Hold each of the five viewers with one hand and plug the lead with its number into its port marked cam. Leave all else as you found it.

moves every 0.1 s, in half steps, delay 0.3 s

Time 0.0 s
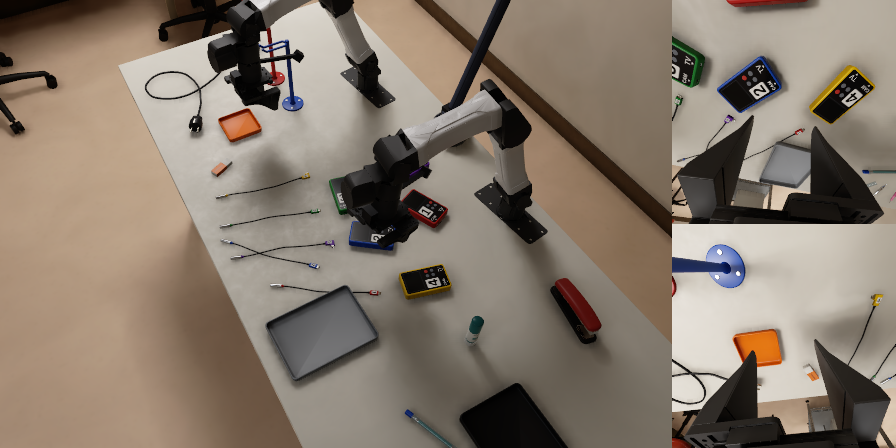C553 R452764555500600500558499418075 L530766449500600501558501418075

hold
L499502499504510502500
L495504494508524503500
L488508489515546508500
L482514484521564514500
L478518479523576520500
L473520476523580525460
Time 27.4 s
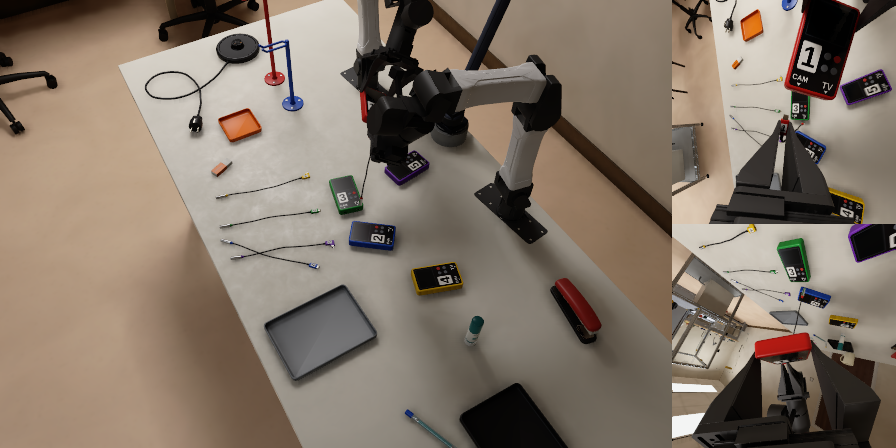C553 R516731520467564431586551506064 L516729486460582540591540507010

L499502523499498501500
L499500517
L499500514499498501500
hold
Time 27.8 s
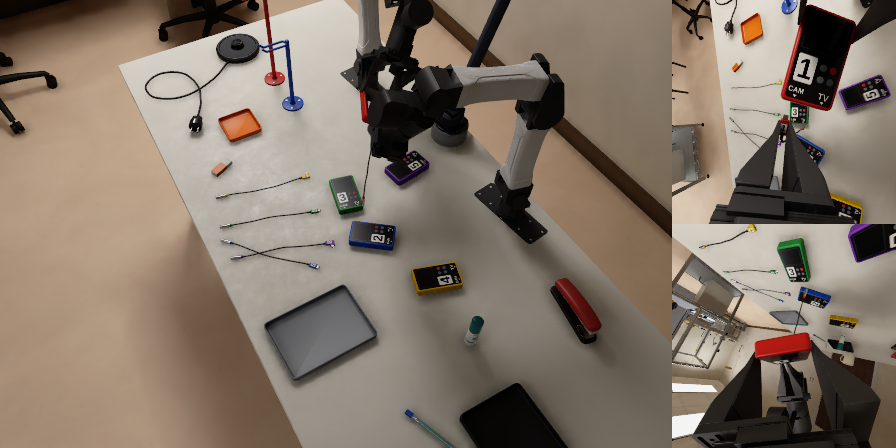C553 R516731520467564431586551506064 L516729491460582540591541508010

hold
hold
hold
hold
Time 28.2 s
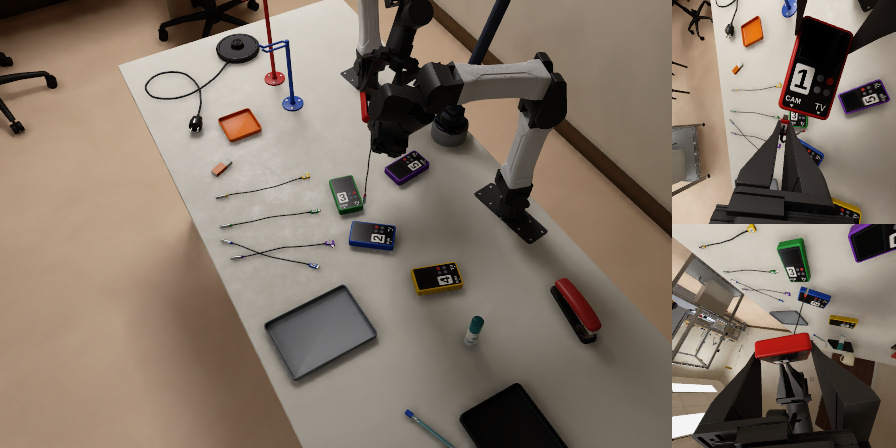C553 R516731520467564431586551506064 L516729493459582539591541508010

hold
hold
hold
hold
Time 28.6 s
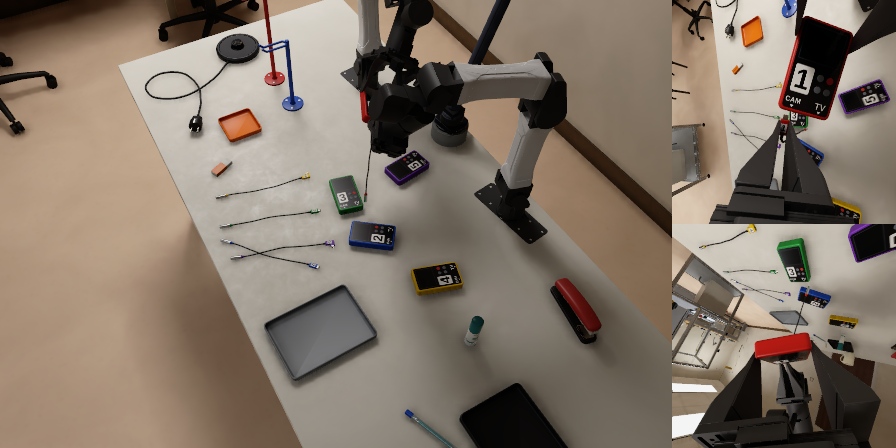C553 R516731520467564431586551506064 L516729493459582539591541508010

hold
L498502507
R501490489 L498502513
R504486480487500498500 L500498518503500500500
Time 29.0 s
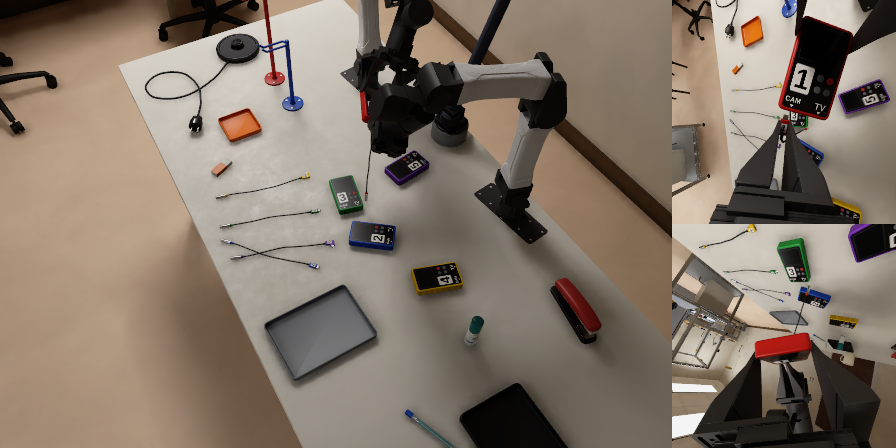C553 R516731520467564431586551506064 L516729493459582539591541508010

R510478469483498496500 L505492520507502499500
R514468458476498495500 L506488524511504498500
R515460451472496493500 L508488527513506499500
R517454447468496491500 L507492526
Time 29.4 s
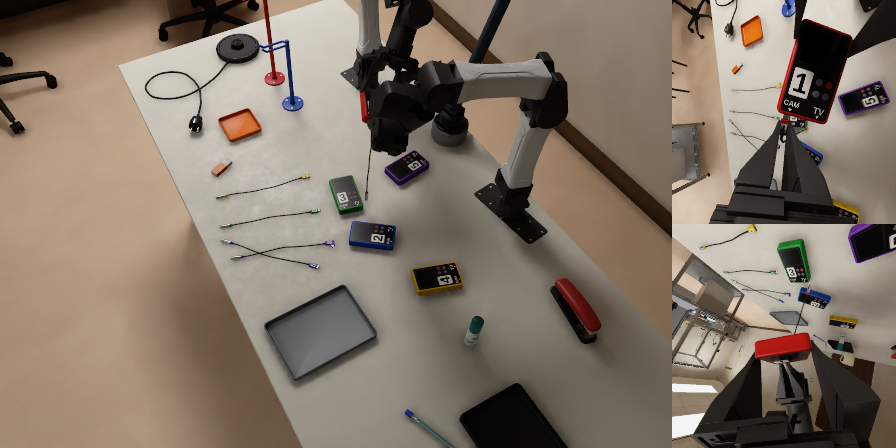C553 R517732520467564431586551506064 L516730494459583538591541508010

R519450443464496492500 L507498523511506498500
R517444439459496491500 L507502520510506496500
R516438434458498492500 L510504520510506496500
R510438437459500494500 L517504525512506492500
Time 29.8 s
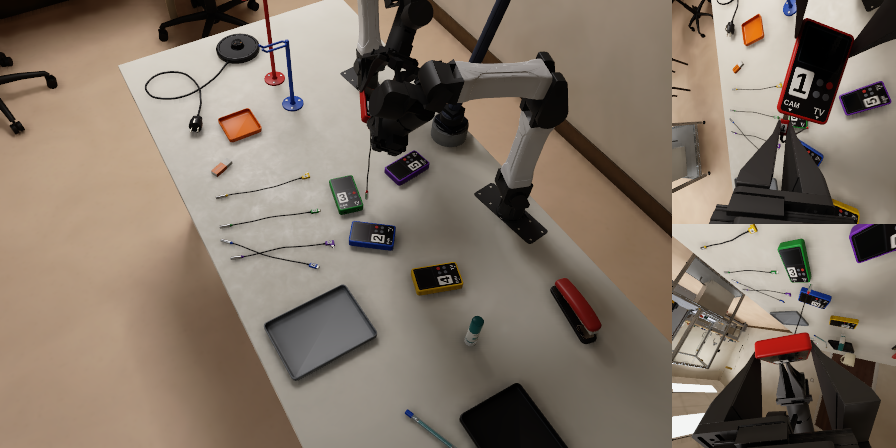C553 R517731520467564430586550506064 L516730494459583538591541508010

R506436441459504496500 L526504525512508489500
R500434441458506498500 L535502527512510486500
R496432442458508498500 L541504528511510485500
R497430440456508499500 L542502532511512485500
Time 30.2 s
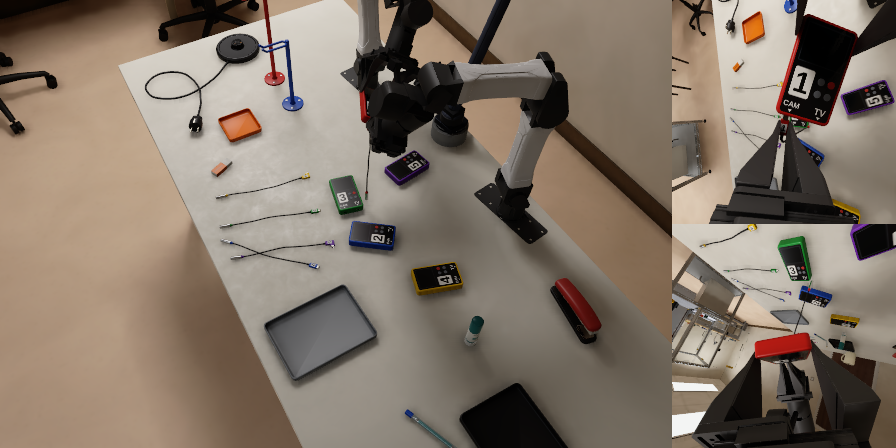C553 R517731520467563430586550505064 L516731494459583537591541508010

R502430439 L541498536508514485500
R505436439459504496500 L536494537503516489500
R509444441462502494500 L529490538503516492500
R517450439464496492500 L523484547509518495500
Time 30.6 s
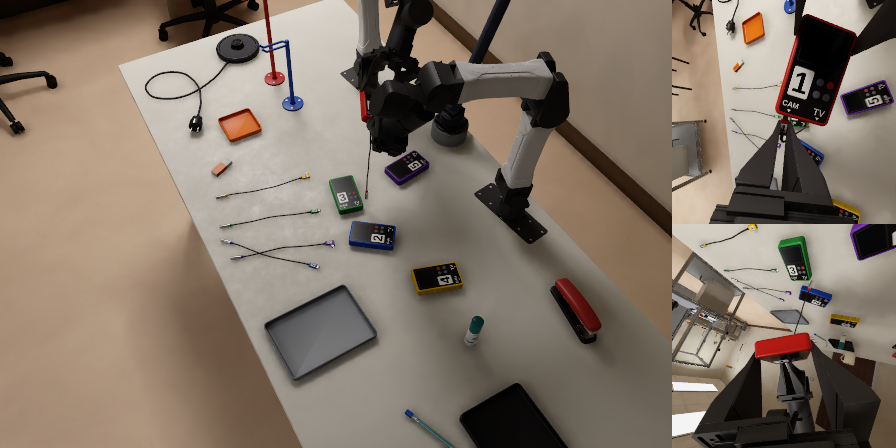C553 R516731520466563430586551504064 L516731494459584536591541507010

R525450432462492491500 L520474555514520498500
R528442421457490488500 L523470565526522499500
R530434411451490485500 L527468572534524499500
R532432412450490486500 L530468572
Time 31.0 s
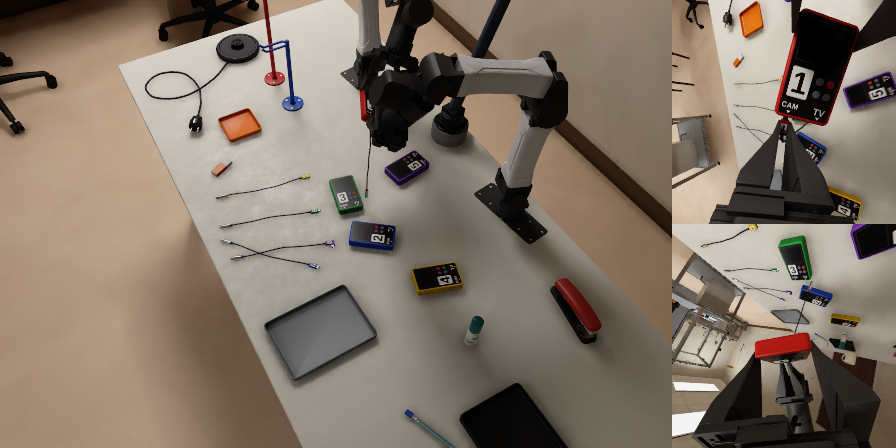C553 R517730520467563430586550505064 L516730495459587529591542503010

R532432412 L529468571538522498500
hold
hold
R536420403444490486500 L532460584544524498500
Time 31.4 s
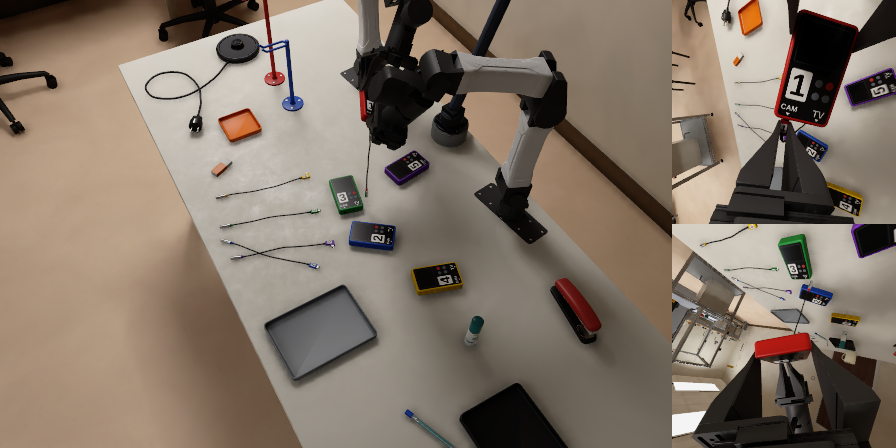C553 R517731519468563430587550505064 L516730495459587528591542501010

R540410392437488484500 L537454598551528497500
R543400383430488482500 L541448606555530496500
R545390376425486479500 L542442610561532496500
R545386373 L542440610564530496500
R545390379426488481500 L540442604561528496500
R536412400440490484500 L531456585548522497500
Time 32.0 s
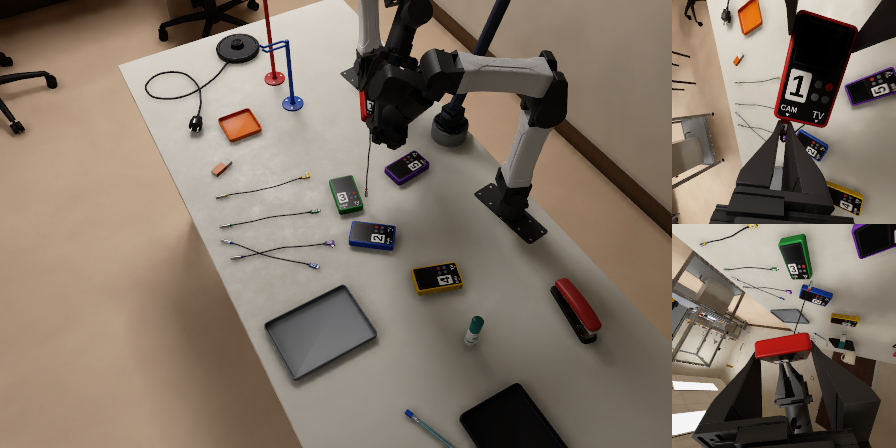C553 R517731519468563429587550505064 L516730496460587528591542500010

R524436425455494489500 L521470562536516498500
R517456447468496491500 L512480543526512499500
R512472465478498496500 L507486529517508498500
R512476468479498495500 L508488527516508499500
